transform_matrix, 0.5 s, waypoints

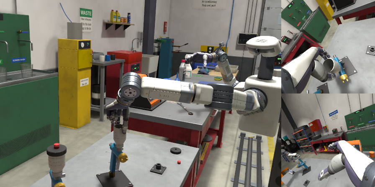R 451 -77 470, -1 90 -43, 94 16 31, 96, tips 15 -12 123, 21 106 124, 4 106 125, -13 107 122, -28 104 102. L 480 672 267, 0 0 -100, -87 50 0, 59, tips 15 -10 125, 24 -84 126, 6 -84 126, -10 -41 58, -22 -41 52. Base. Camera -90 1501 654, 49 -84 -24, -86 -51 5
right matrix: -0.347 0.938 -0.010 0.451 0.399 0.157 0.903 -0.077 0.849 0.309 -0.429 0.470; gripper: 0.096; thumb: 0.015 -0.012 0.123; index: 0.021 0.106 0.124; middle: 0.004 0.106 0.125; ring: -0.013 0.107 0.122; little: -0.028 0.104 0.102
left matrix: -0.497 -0.868 0.005 0.480 -0.868 0.497 0.003 0.672 -0.005 -0.003 -1.000 0.267; gripper: 0.059; thumb: 0.015 -0.010 0.125; index: 0.024 -0.084 0.126; middle: 0.006 -0.084 0.126; ring: -0.010 -0.041 0.058; little: -0.022 -0.041 0.052
base: 0.000 0.000 0.000

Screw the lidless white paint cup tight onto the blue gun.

left matrix: 0.132 -0.991 -0.007 0.479 -0.991 -0.132 -0.001 0.672 0.000 0.007 -1.000 0.266; gripper: 0.062; thumb: 0.015 -0.008 0.125; index: 0.024 -0.086 0.125; middle: 0.006 -0.086 0.125; ring: -0.010 -0.040 0.065; little: -0.021 -0.040 0.058
